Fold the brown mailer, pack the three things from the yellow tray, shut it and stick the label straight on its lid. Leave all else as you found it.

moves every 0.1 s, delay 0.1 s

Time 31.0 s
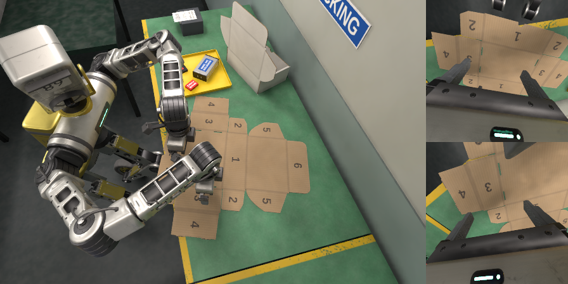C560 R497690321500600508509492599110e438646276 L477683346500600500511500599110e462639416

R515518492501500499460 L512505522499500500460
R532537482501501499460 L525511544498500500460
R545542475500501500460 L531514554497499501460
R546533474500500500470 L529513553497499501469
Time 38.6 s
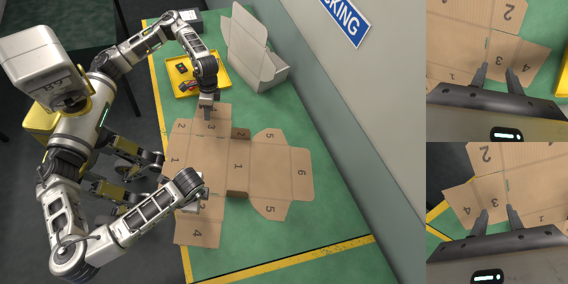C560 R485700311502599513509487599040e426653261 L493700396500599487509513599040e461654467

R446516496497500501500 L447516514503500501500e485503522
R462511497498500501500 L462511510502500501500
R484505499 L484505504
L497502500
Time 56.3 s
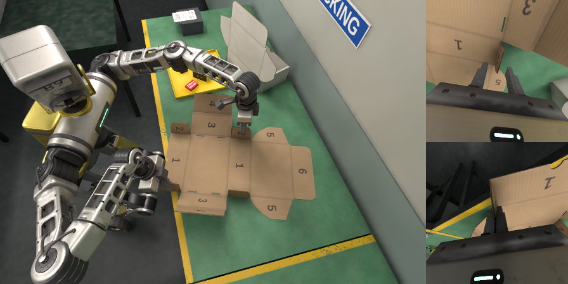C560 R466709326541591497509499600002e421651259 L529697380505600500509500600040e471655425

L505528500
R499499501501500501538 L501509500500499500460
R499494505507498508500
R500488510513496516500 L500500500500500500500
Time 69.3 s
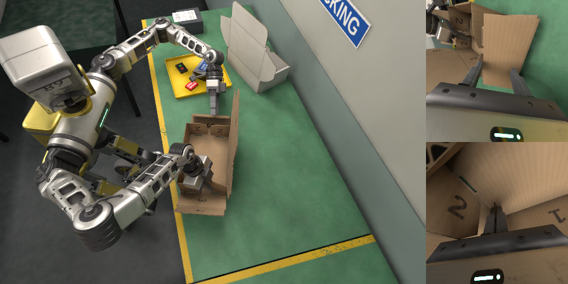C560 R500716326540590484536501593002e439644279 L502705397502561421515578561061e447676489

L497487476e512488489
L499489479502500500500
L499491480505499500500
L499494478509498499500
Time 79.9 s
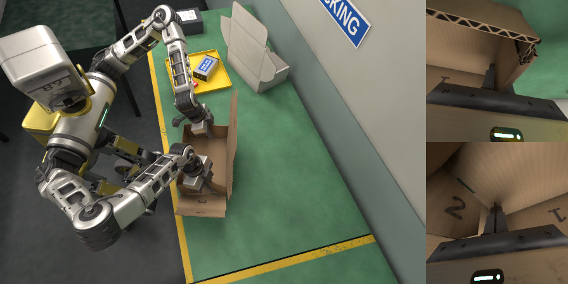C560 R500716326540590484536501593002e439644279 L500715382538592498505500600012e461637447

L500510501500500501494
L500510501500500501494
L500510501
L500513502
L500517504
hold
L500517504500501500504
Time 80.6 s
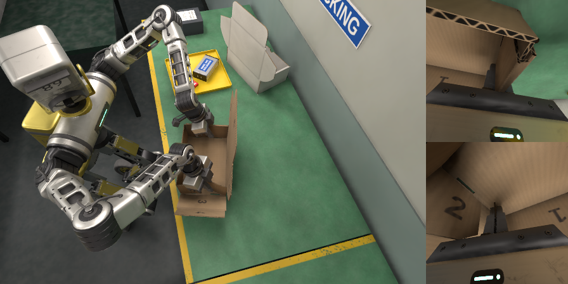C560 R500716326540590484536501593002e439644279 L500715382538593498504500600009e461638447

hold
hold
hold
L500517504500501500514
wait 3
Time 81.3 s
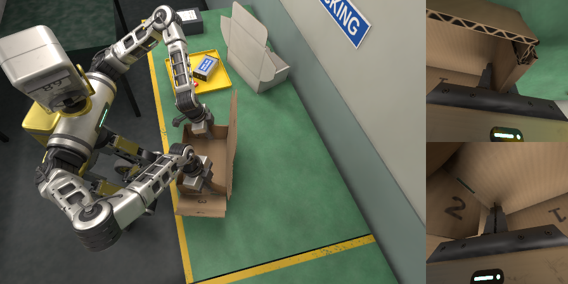C560 R500716326540590484536501593002e439644279 L500716382537593498504500600023e461638447

L501506502
L501498502501500499490
L501497501
hold
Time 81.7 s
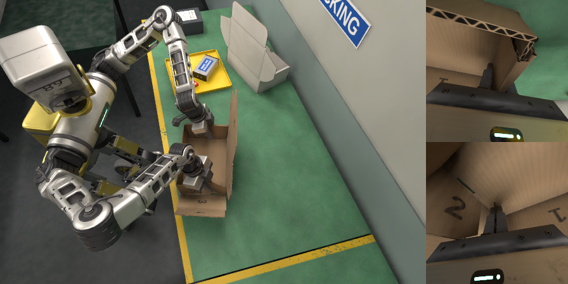C560 R500716326539591484535501594002e439644279 L500715382535593499504500600013e461638447

hold
L501501500
L501506500
L501510500
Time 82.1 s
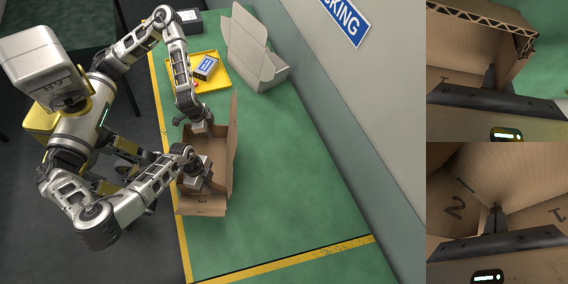C560 R500716327540590484535501594002e439644279 L500715382537593499504500600013e461638448

hold
L500509501
hold
L501508501
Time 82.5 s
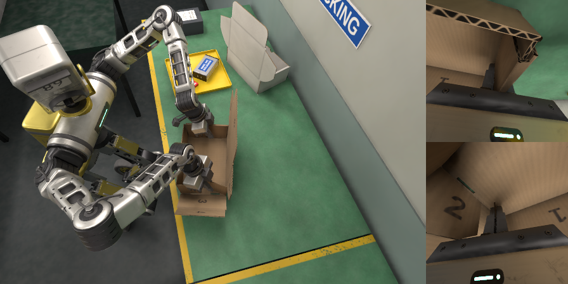C560 R500716327540590484535501594002e439644279 L500716382537593498504500600013e461638448

hold
hold
L501508501500500499488
hold
hold
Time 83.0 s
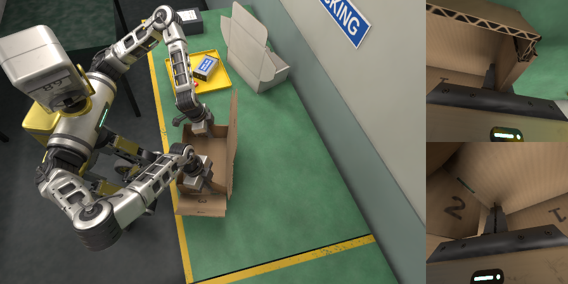C560 R500716327540590484535501594002e439644279 L500716382536593498504500600009e461638448

hold
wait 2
L501512501500501499508
L501515502
hold
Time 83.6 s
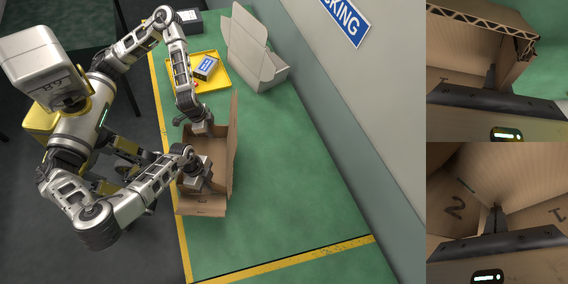C560 R500716327540590484535501594002e439644279 L500716382536593498504500600009e461638448

L501516502
hold
L501516502500501499508
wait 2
L501518502500501499509
L501519502
L501519502500501499509
hold
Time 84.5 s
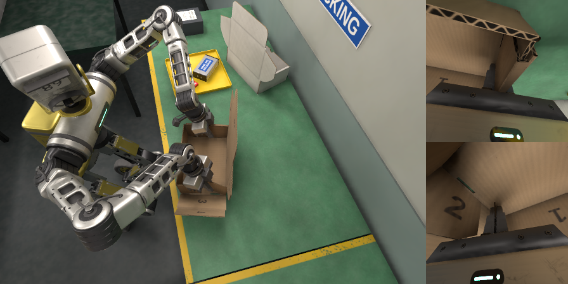C560 R500716327540590484535501594002e440644279 L500716382537593498504500600010e461638448

hold
hold
hold
hold
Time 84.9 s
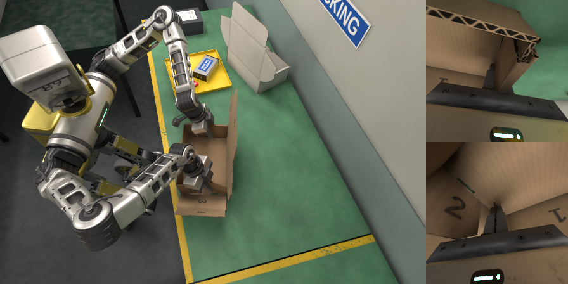C560 R500716327540590484535501594002e440644279 L500716382537593498504500600010e461639448

hold
hold
hold
hold
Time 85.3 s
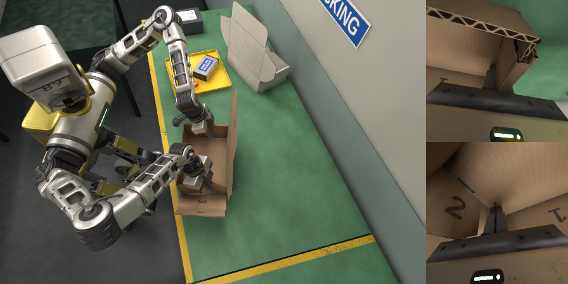C560 R500716327540590484535501594002e439644279 L500716382537593498504500600010e461639448

L501518503500501499510
hold
L501518504
hold
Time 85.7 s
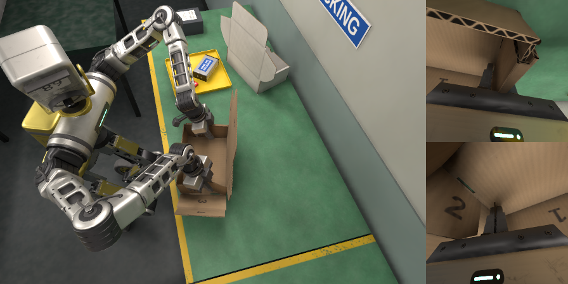C560 R500716327540590484535501594002e439644279 L500716382536593498504501600020e462639448

hold
L502517504501500498497
L502517504501500497496
hold
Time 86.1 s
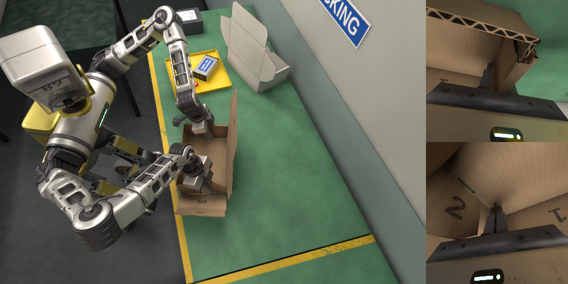C560 R500716326540590484535501594002e439644279 L500717382535594498504501600017e462639448

L502517504501500498497
hold
hold
L502506502501500497503
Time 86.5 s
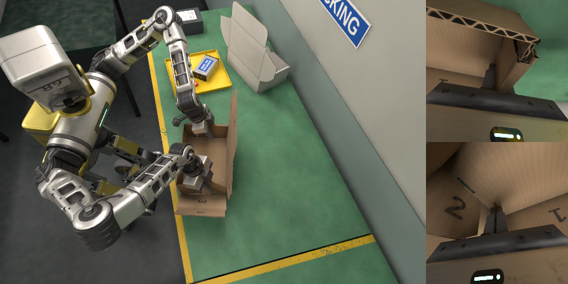C560 R500716326540590484535501594002e439644279 L500717382535594498504501600013e462639448

L502498501
L502496500
hold
hold
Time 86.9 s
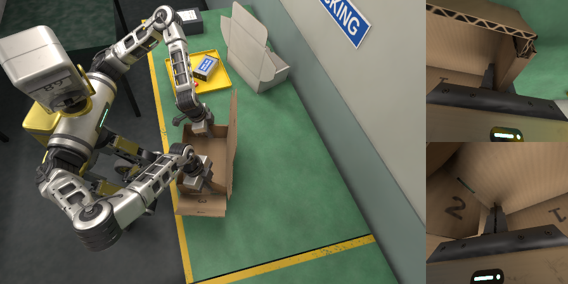C560 R500716327540590484535501594002e439644279 L500715383536593499504500600016e461638448

hold
hold
hold
L500500503506498500518
L500500505512496499500
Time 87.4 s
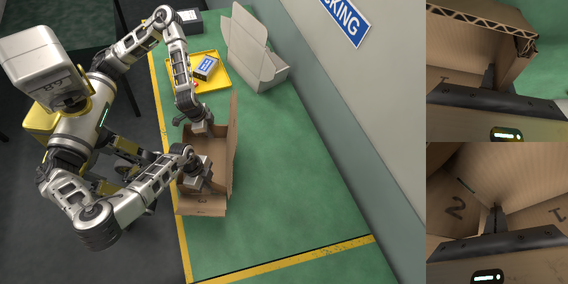C560 R500716327540590485535501594002e439644279 L500715382537593498504500600016e461638448

L500500505514495499500e500491473
L500501506513494499500e500493474
L500508504508496500500e502500483
L500515501
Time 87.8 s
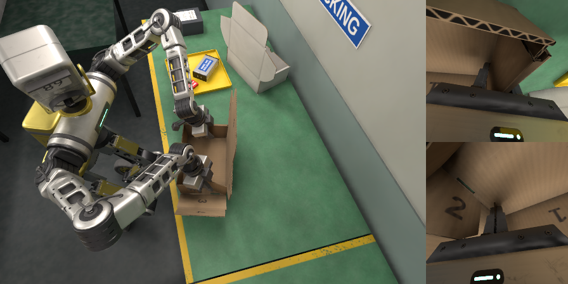C560 R500716327540590485535501594002e439644279 L500715385538591519497481598034e461635438

L500516500
hold
hold
hold
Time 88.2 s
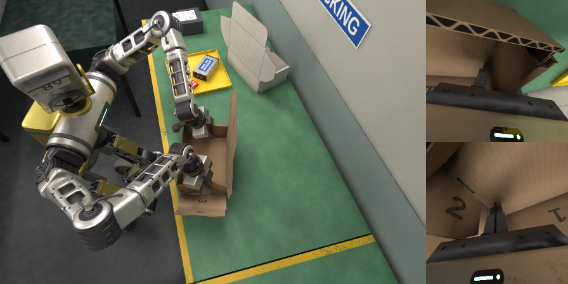C560 R500716327540590485535501594002e439644279 L500716385536591520496480598034e462636437

L502515501
L502517502
L502517503
L502517503
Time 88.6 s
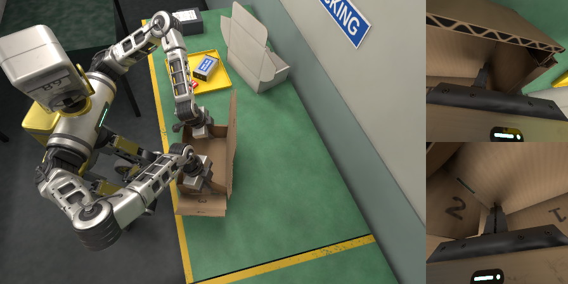C560 R500716327540590485535500594002e440644279 L500717385536591520497480598034e462636437

hold
hold
L502506499496502497497
L503497496490504497490
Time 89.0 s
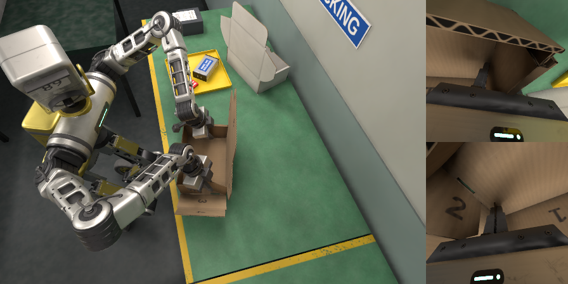C560 R500716327540590485535500594002e440644279 L499717385535592519497481598034e462636437

L503496494487506498500
L502498495487506498500
L501499495491504498500
hold
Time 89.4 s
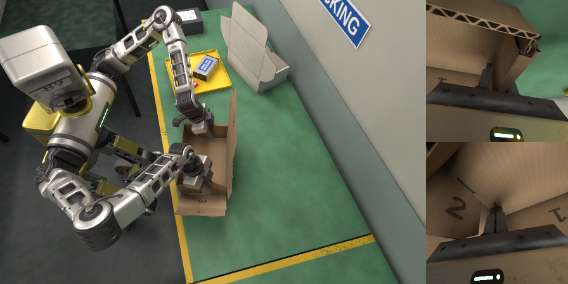C560 R500716327540590485535500594002e439644279 L500715383537593500504499600024e461638446

hold
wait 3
L501502500
hold
hold
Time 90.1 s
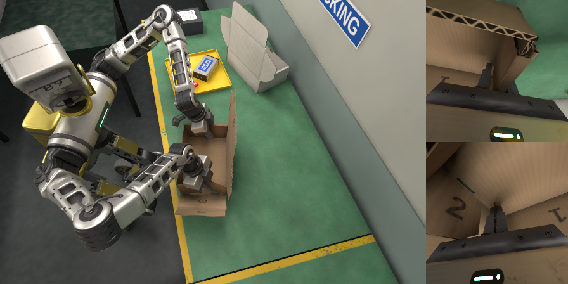C560 R500716327540590485535500594002e439644279 L500715382538593498505500600024e461638448

hold
R502503499500500498518 L500505500
R501500500501500499528 L500508500500500501486
R495482501501499502500 L500508501
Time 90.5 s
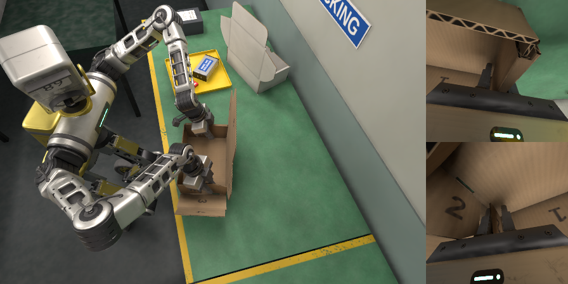C560 R500716327541590485535500594030e439644279 L500716382538593498505500600021e461638448

R491463500501496506500e486486495
R486460499503490514500e486489493 L500507501500500500497
R483467497505485522500e493497494
R483472496505482526500
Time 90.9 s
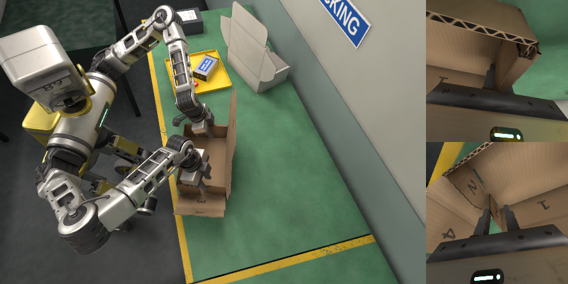C560 R495702326528596491525501597030e435640276 L500716382537593498505500600009e461638448

R484476496505483525500
R490486498504489515500
R497496499501496505500
hold
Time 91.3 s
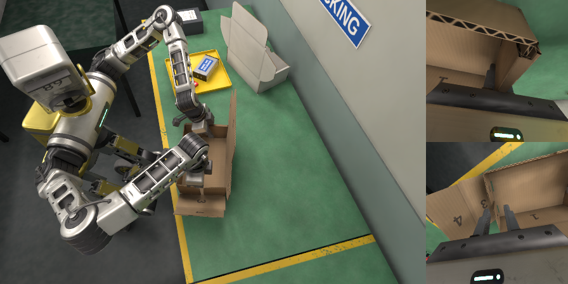C560 R490693325501600501505499600030e436641276 L500716382537593498505500600009e461638448

hold
R501501500500500500500
hold
R501494489502500499490
R502481469505501496500
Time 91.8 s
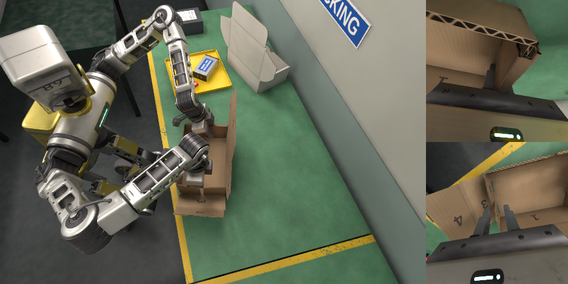C560 R490693325501600501504499600030e436641277 L500716382537593498505500600009e461638448

R503472455508501494500e472504472
R503471451510500494500e471506473
R504478450512499496510e475512475
R505489448515499498500e480518478
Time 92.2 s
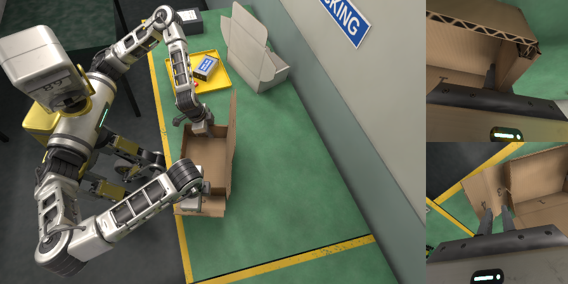C560 R491681305509599514504486599020e425643266 L500716382537593498505500600009e461638448

R505504451518499498540e484523480
R505519459521498499532
R506534474522498499500
R506547492521498498500
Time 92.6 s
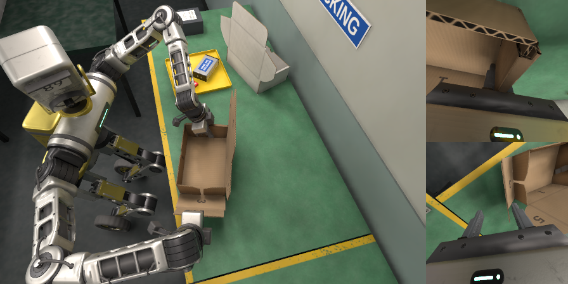C560 R493685286510590542501457590062e418653257 L500716382537593498505500600009e461639448

R504548512520498498509
R503539531519498497500e497521494
R502526547517498496500
R501515556515499496500
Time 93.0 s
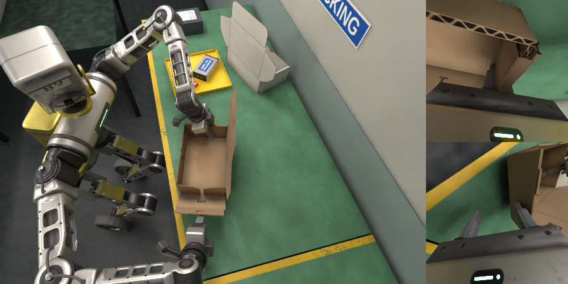C560 R494704294512573568496432574071e416666253 L500716382537593498505500600009e461638448

R500504551511499497500
R500496537506499498500
R501491523502499499493
R502489514
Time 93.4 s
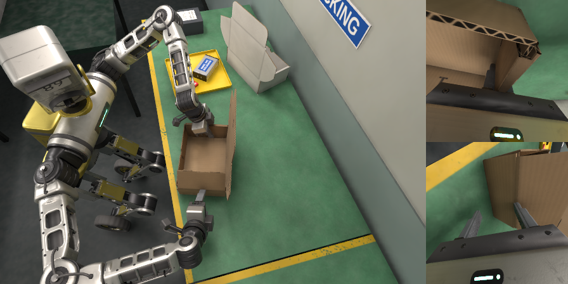C560 R494705313514562577492423563071e417670252 L500716382537593498505500600009e461638448

R502488511500500500492
R501490511e502492502
R501493508
R501497504
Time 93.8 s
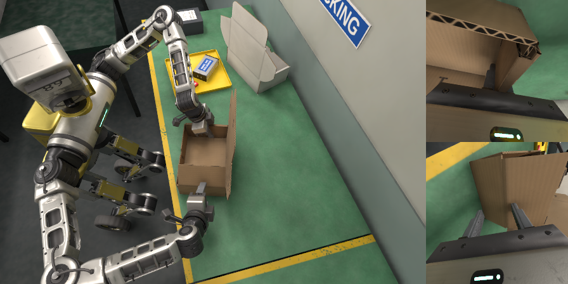C560 R495700318514562577492423563060e418667254 L500716382537593498505500600009e461638448

R501500501
hold
hold
R501498509494501501500
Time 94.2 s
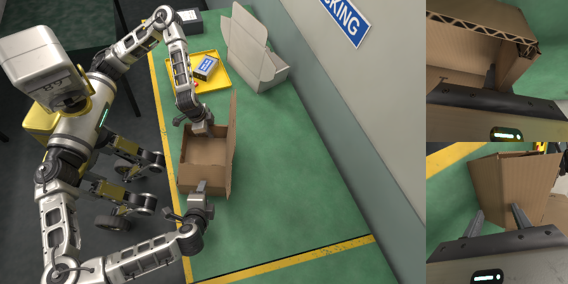C560 R495699318514562577492423563060e419667254 L500716382537593498505500600009e461638448

R502496519488502501500
R503497524483503501500
R502501523479503501500
R502504516476504500500
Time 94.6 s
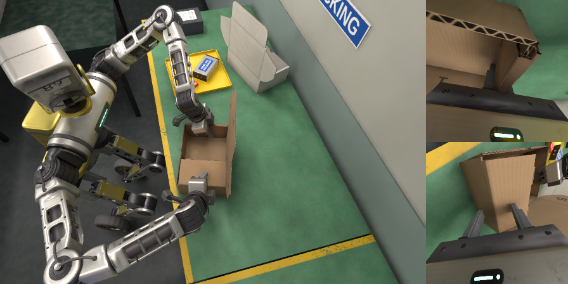C560 R495698325515576563495437577060e423661257 L500716382537593498505500600009e461638448

R501505508475504498500e513469520
R501506504475504498500e512469522
R502508504475504499500e514471526
R502510503476505498500
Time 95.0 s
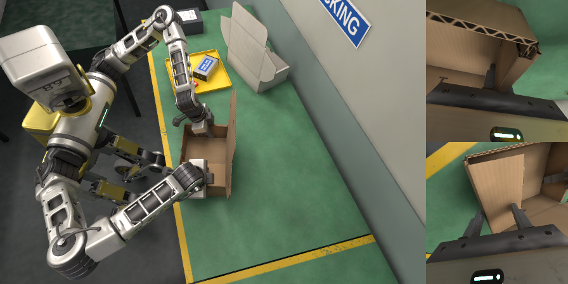C560 R496700329519593530500470595060e428648265 L500716382537593498504500600009e461638448

R502513502478505497500
R501515500484504496500
R501517499491502494493
R501517497496501494500
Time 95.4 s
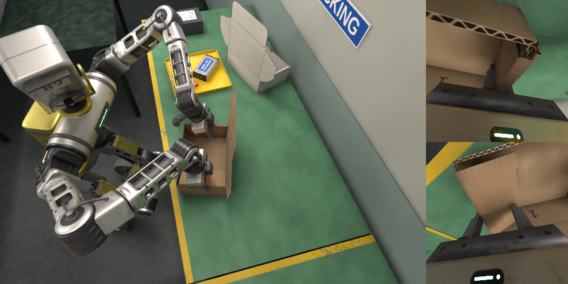C560 R496704329526597501505498600060e434639276 L500716382537593498504500600009e461638448

R500516495499500494483
R500518493500500494500
R499520493500500495490
R500514488495502496485
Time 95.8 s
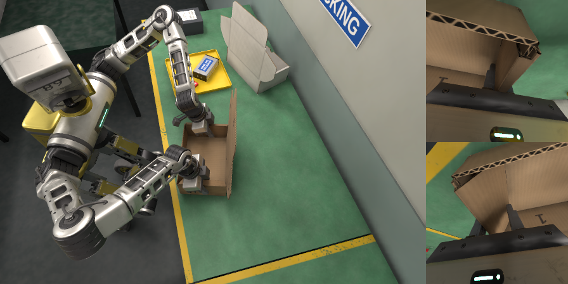C560 R496710326536593497506501600033e433640274 L500716383537593499504500600009e461638448

R499514486490505499497
R499512486486506501504
R499510487485506502500
R500511491490504501500e511502510
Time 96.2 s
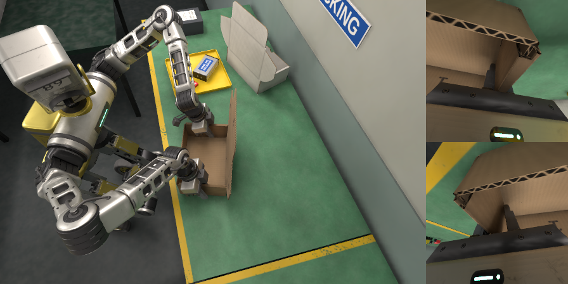C560 R496714322537591482511515598030e434639276 L500716383537593498504500600009e461638448

R500513494496502501503e507509500
R500516495
R500521494
R500520494
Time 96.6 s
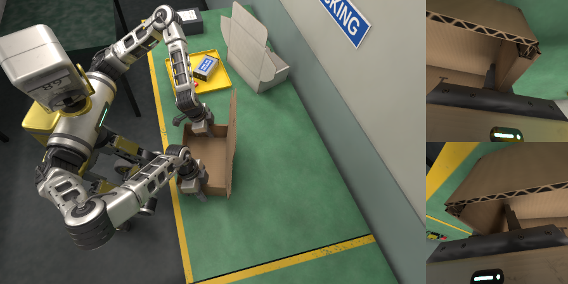C560 R495715321536590476514520597033e437640279 L500716383537593498504500600009e461638448

hold
hold
R502507497505498498495
R502497500511495498485
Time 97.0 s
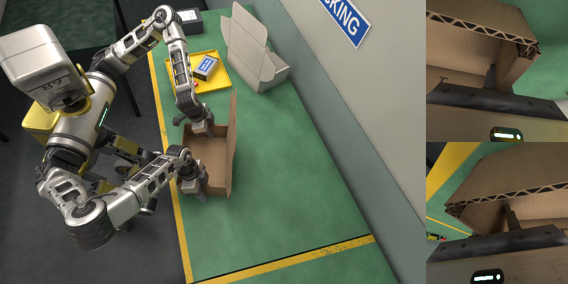C560 R495716321534591478513519597031e437641278 L500716383537593498504500600009e461638448

R503497502513494497500
R504499505512494496490
R503504504508497497494
R502508502502499498500
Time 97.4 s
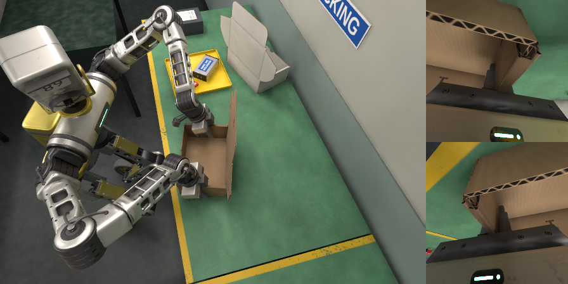C560 R496715322537593498506500600010e432645270 L500716382537593498504500600009e461638448

R502508501500500499488
R501507500499500500500
hold
hold
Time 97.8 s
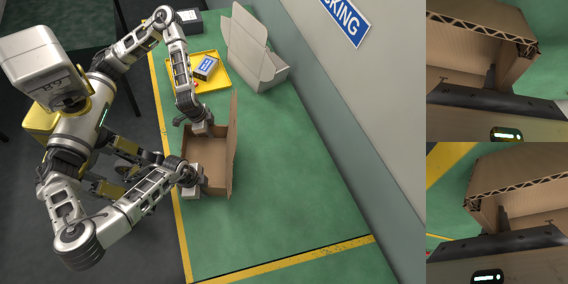C560 R496715322538593498506500600009e432646269 L500716382537593498504500600009e461638448

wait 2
R501511500500500500509
R501515499
R501518499
R501519499500500500509
